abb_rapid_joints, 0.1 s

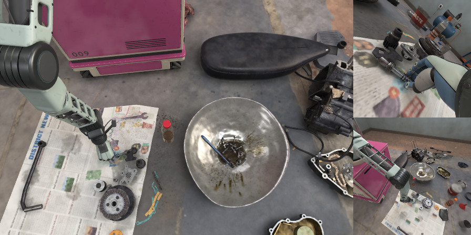R joints 13 112 1 75 -25 -49 -2, 779 -107 18, 9 7 -99, 97 22 11, 13, tips 13 26 105, 20 52 105, 5 52 105, -8 34 48, -18 34 44. Camera 1017 154 1091, -34 4 -94, 11 99 0
MoveAbsJ [13.1,111.6,1.0,75.3,-25.4,-48.9,-1.9], vmax, fine, tool0;
g_MoveTo 13.4;
Set_thumb [13.3,26.0,104.7];
Set_index [20.3,52.0,105.4];
Set_middle [5.0,52.0,105.3];
Set_ring [-7.9,34.2,48.2];
Set_little [-17.9,33.7,43.8];

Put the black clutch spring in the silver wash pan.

MoveAbsJ [14.5,111.6,0.2,74.2,-27.5,-48.1,-0.5], vmax, fine, tool0;
g_MoveTo 0.1;
Set_thumb [13.5,37.8,100.9];
Set_index [18.7,46.8,103.5];
Set_middle [4.5,45.9,103.4];
Set_ring [-7.9,34.5,47.6];
Set_little [-17.7,33.9,43.7];
